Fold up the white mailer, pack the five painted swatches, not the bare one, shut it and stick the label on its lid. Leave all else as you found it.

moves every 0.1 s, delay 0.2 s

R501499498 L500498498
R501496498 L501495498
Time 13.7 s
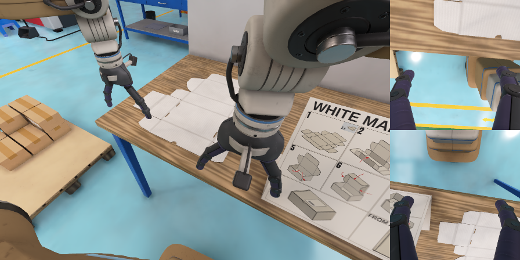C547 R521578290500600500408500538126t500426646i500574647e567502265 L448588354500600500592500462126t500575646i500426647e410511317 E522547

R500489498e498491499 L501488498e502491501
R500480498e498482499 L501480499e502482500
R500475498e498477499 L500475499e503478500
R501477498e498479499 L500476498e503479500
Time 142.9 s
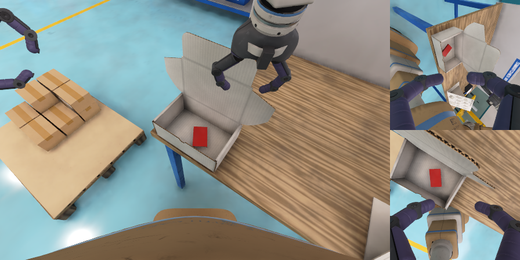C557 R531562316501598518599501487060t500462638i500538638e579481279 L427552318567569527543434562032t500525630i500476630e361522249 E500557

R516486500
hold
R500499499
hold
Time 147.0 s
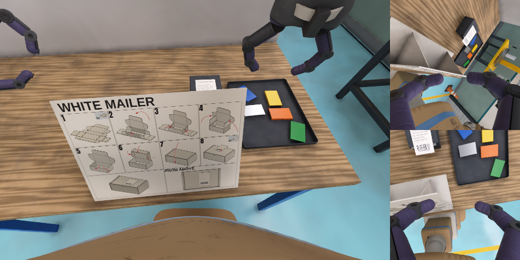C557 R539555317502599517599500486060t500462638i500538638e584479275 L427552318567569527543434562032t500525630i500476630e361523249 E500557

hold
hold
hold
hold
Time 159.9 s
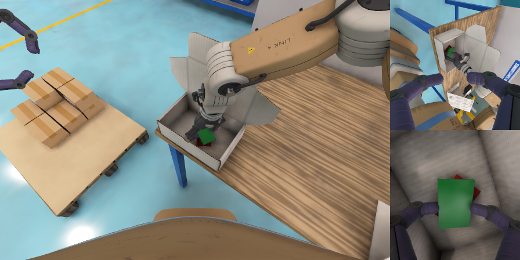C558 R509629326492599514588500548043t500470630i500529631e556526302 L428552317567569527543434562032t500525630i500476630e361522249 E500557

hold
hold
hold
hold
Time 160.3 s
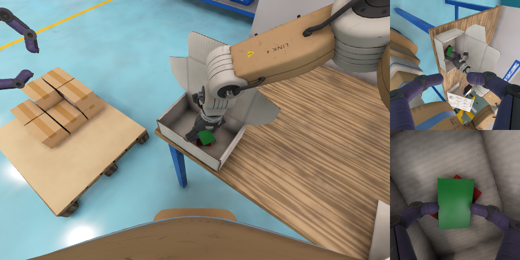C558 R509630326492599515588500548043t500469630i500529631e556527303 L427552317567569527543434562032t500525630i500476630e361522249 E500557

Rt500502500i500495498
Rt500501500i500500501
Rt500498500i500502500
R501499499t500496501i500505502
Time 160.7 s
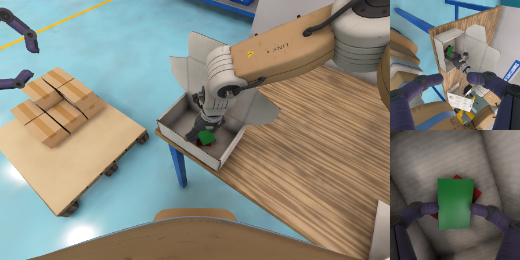C558 R509630326492599515588500548044t500469631i500530631e556527303 L428552317567569527543434562032t500525630i500476630e361522249 E500557

Rt500492505i500509507
Rt500494506i500507507
Rt500497504i500504504
R501499499t500501502i500500501
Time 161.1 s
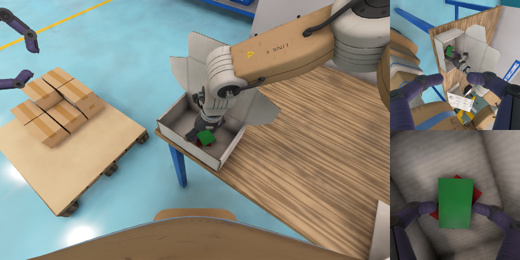C558 R509630326492599515588500548059t500462635i500537637e556527303 L428552317567569527543434562032t500525630i500476630e361522249 E500557

Rt500501501
Rt500501500
R501487498
R501468497t500499500
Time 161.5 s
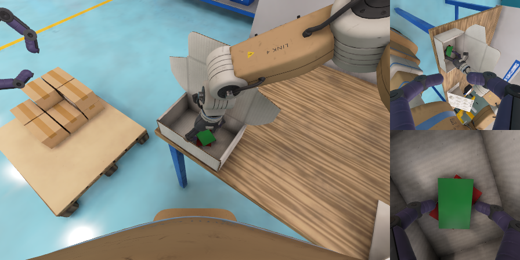C558 R509630326492599515588500548058t500463637i500538638e556527303 L428552317567569527543434562032t500525630i500476630e361522249 E500557

R501453495
R502450493
R503450491500500500500
R505451489500501500500
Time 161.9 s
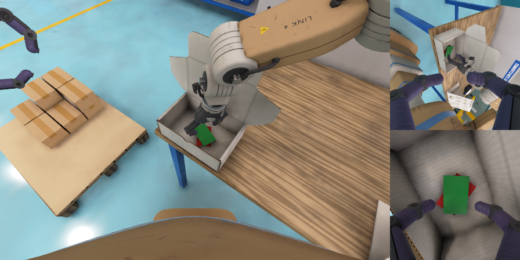C558 R509613324491598515588500548059t500462637i500538638e560515301 L428552317567569527543434562032t500525630i500476630e361522249 E500557

R509451488501502500500
R514454487501504500500
R518453485501505501500
R519454485502505501500
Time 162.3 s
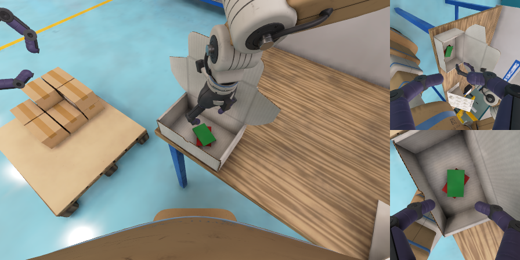C558 R513593320491598518589500545059t500462637i500538638e567501296 L428552317567569527543434562032t500525630i500476630e361522249 E500557

R521456488502504501500
R525458492501504500500
R529460496501504500500
R532462500501504500500e528482478
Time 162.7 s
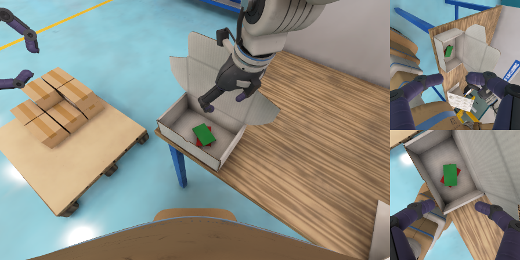C557 R523572315491597522592500539059t500462637i500538638e579490288 L427552318567569527543434562032t500525630i500476630e361522249 E500557

R535462502501503500500e528484477
R535462502501503500500e527487477
R526471501
R514485500500502500500
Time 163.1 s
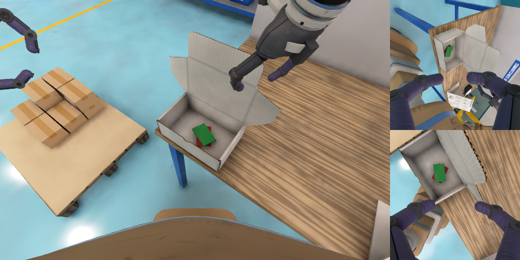C557 R535558316491597524594500535059t500462637i500538638e592483278 L427552318567569527543434562032t500525630i500476630e361523249 E500557

hold
hold
R501499499
B500498499
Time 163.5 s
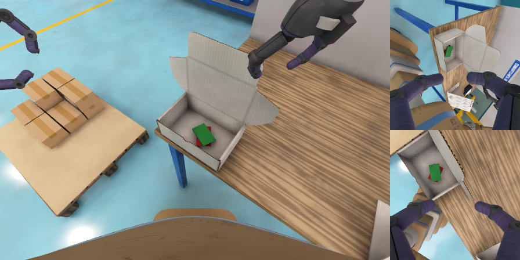C557 R538555316491597524594500534059t500462637i500538638e594482275 L427552318567569527543434562032t500525630i500476630e361523249 E500557

B499493495
B498487490
B496479485
B495471480
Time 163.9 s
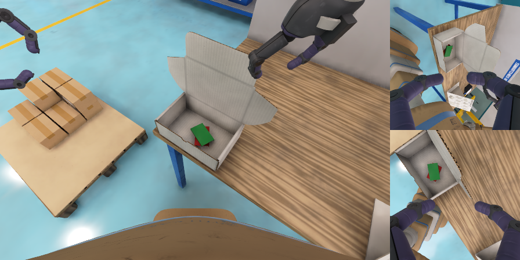C557 R539555316492597524594500533059t500462637i500538638e594482276 L428552318567569527543434562032t500525630i500476630e361522249 E500557

B494465475
B493459470
B491453466
B490448462
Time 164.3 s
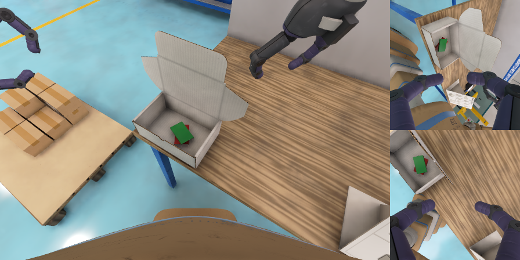C557 R539555316491597524594500534059t500462637i500538638e595482275 L428552318567569527543434562032t500525630i500476630e362522249 E500557

B489443459
B488439456
B487436453
B487433451
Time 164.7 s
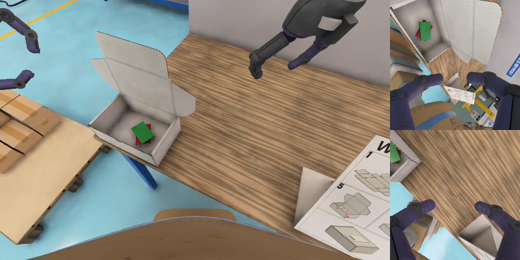C558 R539555316491597524594500534059t500462637i500538638e590482277 L428552317567569527543434562032t500525630i500476630e357522247 E500557

B486431450
B485428448
B486429449
B486430449
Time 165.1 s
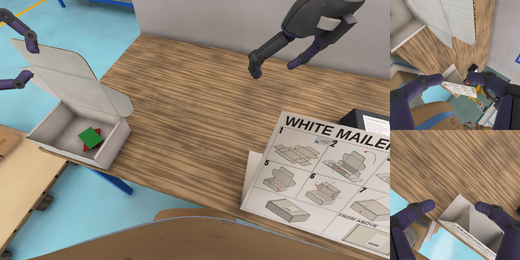C558 R539555316491597524594500534059t500462637i500538638e589482277 L427552317567569527543434562032t500525630i500476630e357522247 E500557

B486431450
B487433452
B487435453
B488439456
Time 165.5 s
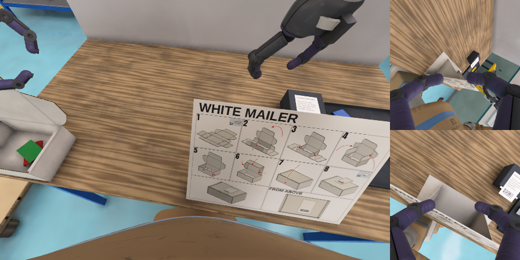C558 R538555316491597524594500534059t500462637i500538638e594482275 L427552317567569527543434562032t500525630i500476630e361523249 E500557

B489444459
B490448462
B491453466
B492460471
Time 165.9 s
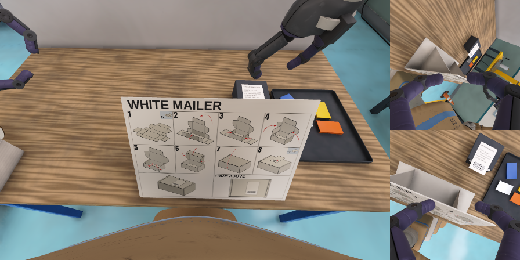C557 R538555316491597524594500534059t500462637i500538638e593482275 L427552317567569527543434562032t500525630i500476630e361523249 E500557

B494466475
B496473481
B496480486
B497487491
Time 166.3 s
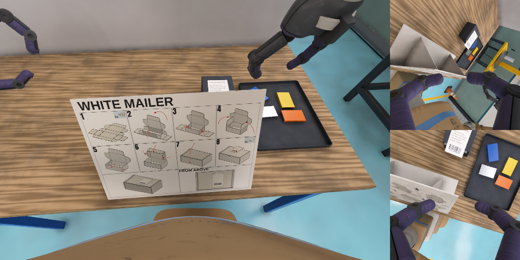C557 R538555317491597524594500534059t500462637i500538638e593482276 L427552318567569527543434562032t500525630i500476630e360523250 E500557

B499494496
hold
hold
hold
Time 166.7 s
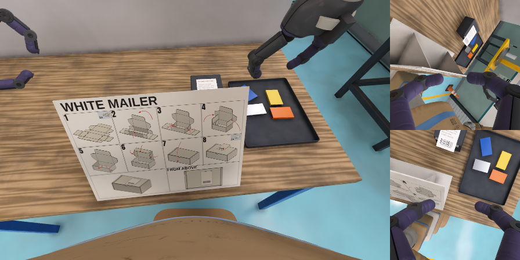C557 R538555317491597524594500534059t500462637i500538638e594482275 L427552318567569527543434562032t500525630i500476630e361523249 E500557

hold
hold
R516502517500502500500
R530505536500505500500
